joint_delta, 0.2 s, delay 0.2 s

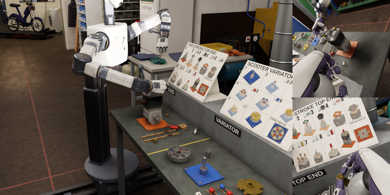R joints 71 69 -89 85 163 -50 -31, 537 -258 239, -28 82 -50, 92 39 11, 3, tips 18 34 106, 18 58 108, 6 44 66, -10 42 59, -21 40 54. L joints 123 54 -114 129 114 -44 -11, 390 93 323, 0 0 -100, -21 98 0, 15, tips 17 -26 106, 17 -68 107, 6 -43 74, -10 -40 66, -22 -40 59. Torso joints 803. Base. Camera 1137 -1716 787, -40 84 -36, 91 43 -1

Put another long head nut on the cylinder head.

R450491548479522476495498t500502499i500498499m500500501r500500500l500500501 L500499500500500500500500t500500500i500500500m500500500r500500500l500500500 B500500500
